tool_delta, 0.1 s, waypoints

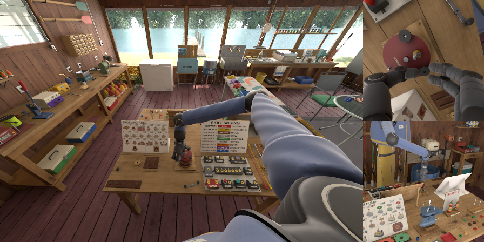R -12 831 568, 0 100 0, -54 0 -84, 20, tips 0 -22 158, 15 20 160, -15 21 160. Base. Camera 935, 0 63 77, 100 0 0

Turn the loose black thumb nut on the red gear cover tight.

R499500500500500452501t500500500i500500500m500500500
